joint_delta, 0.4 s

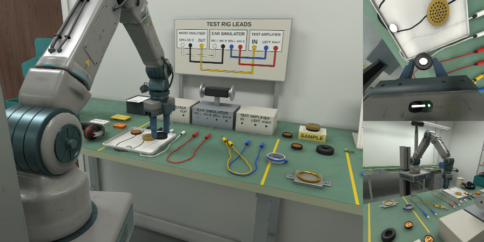R joints 14 39 1 96 -1 44 -66, 591 -126 70, 1 -1 -100, 80 -60 1, 49. Torso joints 544. Camera -397 -279 430, 95 8 -30, 8 -100 1

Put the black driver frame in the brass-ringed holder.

R578484469507526512511495
